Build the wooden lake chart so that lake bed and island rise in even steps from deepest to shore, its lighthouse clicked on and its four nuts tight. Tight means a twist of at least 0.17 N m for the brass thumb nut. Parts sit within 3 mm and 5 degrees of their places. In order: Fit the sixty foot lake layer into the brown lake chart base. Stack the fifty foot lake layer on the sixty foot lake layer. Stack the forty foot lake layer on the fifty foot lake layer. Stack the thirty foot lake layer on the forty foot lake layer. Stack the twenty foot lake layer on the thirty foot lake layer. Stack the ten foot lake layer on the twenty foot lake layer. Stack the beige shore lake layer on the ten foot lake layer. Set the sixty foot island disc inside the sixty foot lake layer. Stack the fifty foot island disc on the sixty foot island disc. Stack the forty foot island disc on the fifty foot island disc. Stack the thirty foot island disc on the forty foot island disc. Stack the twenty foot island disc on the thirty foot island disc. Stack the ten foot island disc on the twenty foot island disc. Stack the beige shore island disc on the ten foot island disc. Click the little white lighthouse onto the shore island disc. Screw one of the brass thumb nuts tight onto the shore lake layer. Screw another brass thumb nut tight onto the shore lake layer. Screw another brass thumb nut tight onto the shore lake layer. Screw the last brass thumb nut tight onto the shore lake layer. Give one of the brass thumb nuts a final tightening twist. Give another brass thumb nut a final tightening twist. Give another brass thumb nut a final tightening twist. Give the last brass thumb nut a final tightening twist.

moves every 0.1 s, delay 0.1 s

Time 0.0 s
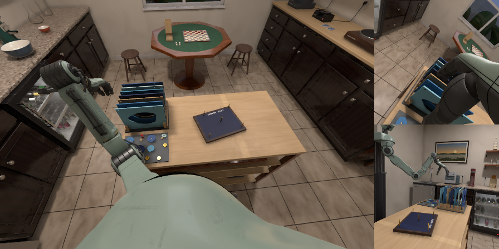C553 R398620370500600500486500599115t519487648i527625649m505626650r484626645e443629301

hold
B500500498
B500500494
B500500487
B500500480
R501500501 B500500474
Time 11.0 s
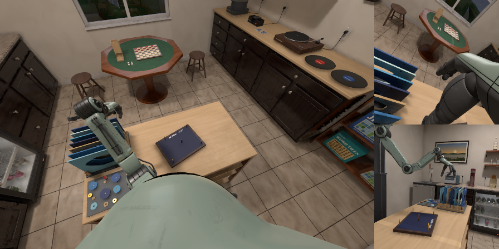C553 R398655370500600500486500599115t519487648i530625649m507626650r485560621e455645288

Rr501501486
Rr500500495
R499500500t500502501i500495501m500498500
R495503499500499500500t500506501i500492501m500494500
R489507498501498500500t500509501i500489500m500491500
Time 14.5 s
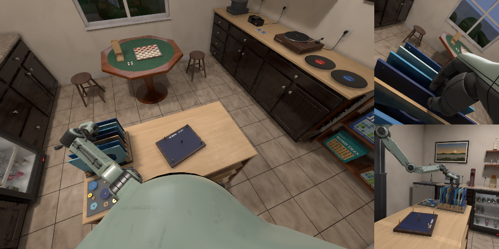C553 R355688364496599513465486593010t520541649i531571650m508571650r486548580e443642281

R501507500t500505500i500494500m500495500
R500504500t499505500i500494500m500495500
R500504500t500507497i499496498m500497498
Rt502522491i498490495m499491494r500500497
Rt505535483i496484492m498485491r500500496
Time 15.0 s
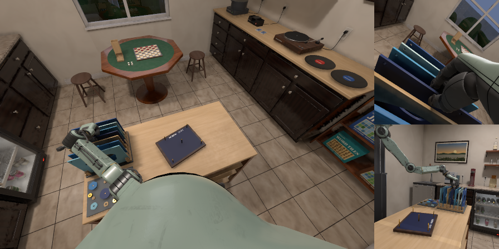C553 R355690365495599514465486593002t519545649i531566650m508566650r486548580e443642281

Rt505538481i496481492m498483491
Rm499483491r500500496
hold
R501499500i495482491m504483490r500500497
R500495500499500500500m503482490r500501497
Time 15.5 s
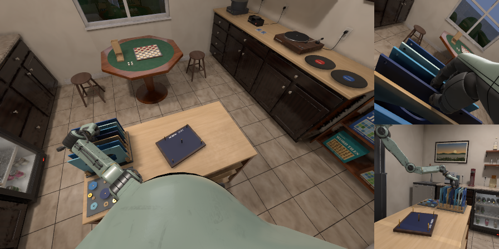C553 R355691364495599513465486593000t519547648i532565650m504566649r486548574e443642281

R500487501
R500477501498500499500m495483491r500501497
R501467501496500499500
R504461503496500499500r500501497
R514465506496500498500
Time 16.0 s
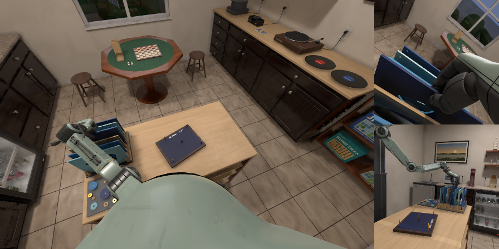C553 R356680365496600509465490593000t518547648i528566649m507566649r486550570e442640282

R524472510496500498500
R535481514t507536482i499481491r500501499
R544489517
R549495519
R550498519
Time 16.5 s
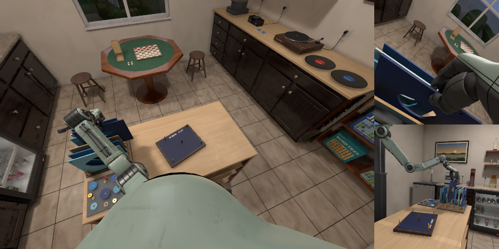C553 R373669371498600505465495593000t520547648i530565649m506566649r486551567e448642287

R549500519
R549499519
R549498520
R550499519
R550499519
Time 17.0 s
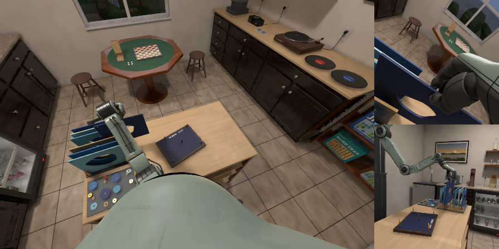C553 R401668382498600505465495593000t520547648i531565649m506566649r486551567e462648289

R550499518
R549498516501500500500
R549500512503499501500
R549501503506498503500
R548502494510497504500
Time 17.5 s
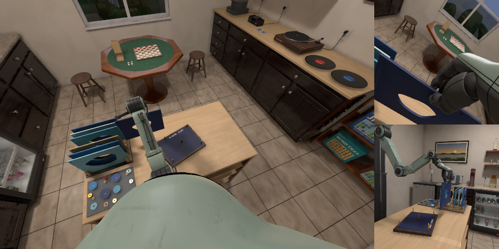C553 R428668390496600508464491593000t520547648i531565649m506566649r486551567e475652289

R547503487513497505500
R546504481514496507500
R547505479515496507500
R547506479516496507500t504536482i496482492
R543507481515496507500
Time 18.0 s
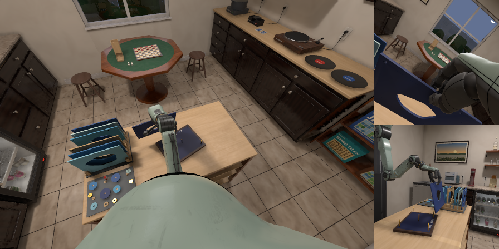C553 R454670382484593533460463584000t520547648i531565649m506566649r486551567e492663266

R539507483513496507500
R537508484512496506500
R534509486511497506500
R532510486510497506500
R532510486510497506500
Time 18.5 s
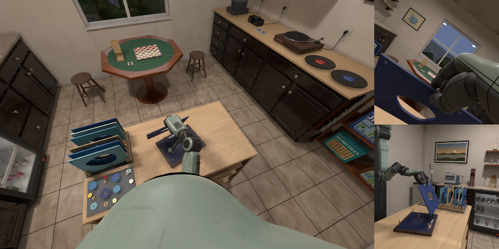C553 R474674374470580552460439569000t520547648i531566650m506566649r486551567e497666244

R532510487510497506500
R532510487510497506500
R533511486510496507500
R534511486511496507500
R530509488510497506500
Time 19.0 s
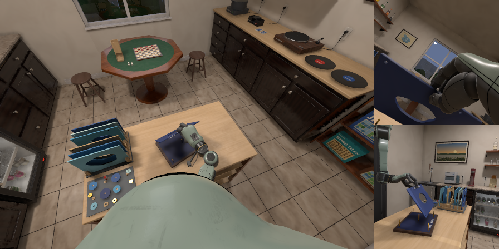C553 R492679366457563565465423553000t520547648i531566650m506566650r486551567e495666238

R521507492507497505500i496480491m500482489
R511504496
R503501499501499501500
hold
Ri491484492m494480489
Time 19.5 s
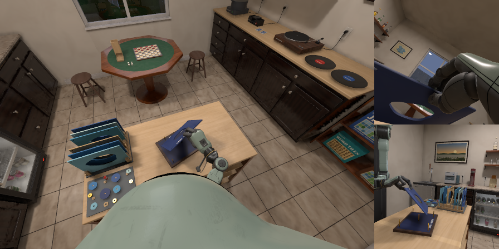C553 R500681363452554569469416545000t521547648i536562649m512568650r486551567e496666241

hold
hold
R499504501499502501500
R497509502498504503500
R494517503497507505500
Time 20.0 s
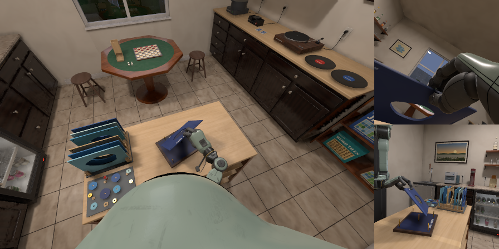C553 R499682364453555569471416546000t520547648i535563649m512568650r486551567e495666240

R493524505496510506500t505536482i491483492
R493529506496510506500
R495530506497508505500
R497528504499505502500
R499524502500501500500
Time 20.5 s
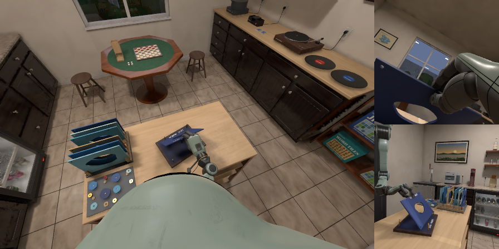C553 R497697367458555572486418555000t518548648i528566650m511567650r486551567e494666237

R503521496501498498500t509535482m495480488
R507520490501495496500
R509522488501493495500
R510524488501492495500
R509525489500492494500
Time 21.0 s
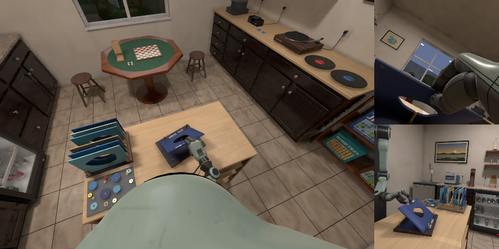C553 R500710362456556570476417551000t518547648i528565649m510566649r486551567e497666243

R508524490500493494500t509537482i499482492m496482490
R505517493500495496500
R503511496500496497500
R501505498
R500502499t506540480i495484492m499485492
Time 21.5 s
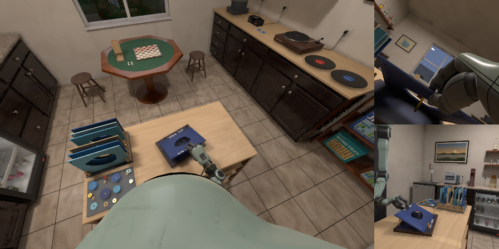C553 R503718359454558567467418547000t521545649i532564649m508563648r486551567e501666248

hold
hold
R500502499t501521492i499492497m496491496
R500505499t499500500i501500500m498499499
R501507498i501501501m499500500
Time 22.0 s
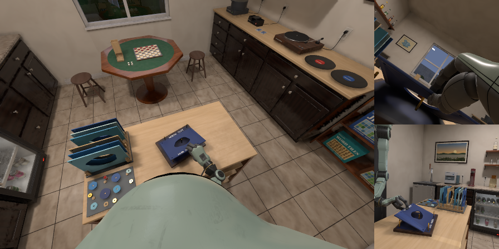C553 R503719358454558567467419547001t522544649i529564649m510564648r486551567e501666249

R501508498t500500499i501501500m500501500
R501507498t500501499i501501500m500502500
R501505498t500501499i501501500m500502500
R503502495t500497500i501505500m500506500r500500501
R504498492499500500500t499493500i500510500m500511501r500498506
